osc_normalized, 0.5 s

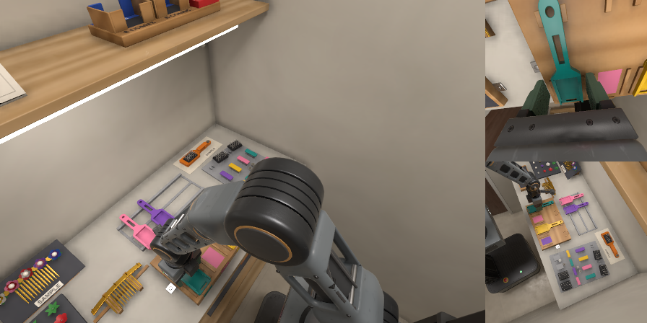R 457 19 61, 1 0 -100, -14 -99 0, 63. Base. Camera 210 162 759, 30 -61 -73, -89 -45 1

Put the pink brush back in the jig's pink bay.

[0.642, -0.119, 0.062, 0.000, 0.000, 0.000, -0.34, 0.000, 0.000, 0.000]
